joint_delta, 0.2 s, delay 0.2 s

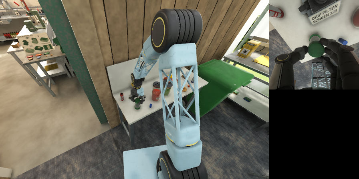R joints -4 30 6 120 -7 30 112, 611 88 119, 1 0 -100, -11 -99 0, 47, tips 0 -29 176, 30 25 178, 0 41 178, -30 21 177. Torso joints 524. Camera 20 192 877, 69 -10 -72, -14 -99 0

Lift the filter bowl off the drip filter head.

R499505498500499495501485t500516495i500492498m500489498r500495498
